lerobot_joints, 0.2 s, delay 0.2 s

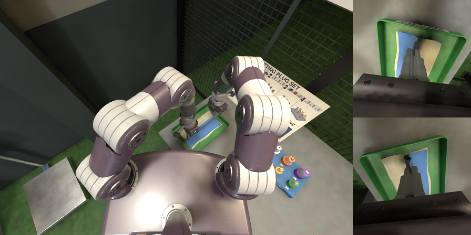R joints 3 45 45 70 -12 28 -120, 437 -229 86, -12 -9 -99, -78 -60 15, 2. L joints -41 43 42 82 30 17 -41, 310 -71 85, -12 -9 -99, 79 59 -15, 2. Torso joints 894. Base. Head 0 63. Camera 6 -2 899, 45 0 -89, 0 -100 0
{"right_j1.pos": 2.8, "right_j2.pos": 44.6, "right_j3.pos": 44.6, "right_j4.pos": 69.6, "right_j5.pos": -11.6, "right_j6.pos": 28.0, "right_j7.pos": -119.8, "right_grip.pos": 3, "left_j1.pos": -41.1, "left_j2.pos": 42.8, "left_j3.pos": 42.2, "left_j4.pos": 82.1, "left_j5.pos": 30.5, "left_j6.pos": 16.5, "left_j7.pos": -41.5, "left_grip.pos": 3, "t1.pos": 893.9, "forward.pos": 0.0, "left.pos": 0.0, "turn_left.pos": 0.0, "pan.pos": 0.0, "tilt.pos": 63.1}

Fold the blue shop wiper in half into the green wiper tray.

{"right_j1.pos": -1.4, "right_j2.pos": 56.8, "right_j3.pos": 38.4, "right_j4.pos": 58.7, "right_j5.pos": -13.9, "right_j6.pos": 37.7, "right_j7.pos": -114.6, "right_grip.pos": 3, "left_j1.pos": -33.7, "left_j2.pos": 48.1, "left_j3.pos": 44.9, "left_j4.pos": 72.8, "left_j5.pos": 36.3, "left_j6.pos": 22.3, "left_j7.pos": -53.5, "left_grip.pos": 3, "t1.pos": 893.9, "forward.pos": 0.1, "left.pos": 0.1, "turn_left.pos": 0.0, "pan.pos": 0.0, "tilt.pos": 63.1}
